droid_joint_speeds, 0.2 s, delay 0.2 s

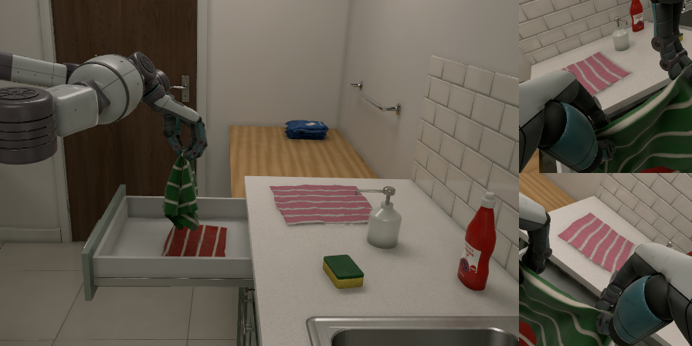R joints 103 42 -83 112 51 -82 72, 735 -90 1099, 3 0 -100, 100 -2 3, 0, tips 22 49 151, 29 69 154, 6 70 153. L joints 88 45 -72 105 60 -55 49, 757 51 1044, -2 -31 -95, -95 30 -8, 0, tips 22 -51 151, 30 -70 153, 6 -71 153. Torso joints 509. Base. Camera 635 -1399 1503, 22 92 -33, 97 -22 5

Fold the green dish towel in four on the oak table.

[-0.04, 0.05, -0.01, 0.03, -0.04, 0.03, 0.00, 1.00, 0.000, 0.000, 0.000, 0.000, 0.000, 0.000, 0.000, 0.000, 0.000, 0.21, -0.14, -0.13, 0.08, -0.27, -0.47, 0.02, 1.00, 0.000, 0.000, 0.000, 0.000, 0.000, 0.000, 0.000, 0.000, 0.000, 0.000, 0.000, 0.000, 0.00]
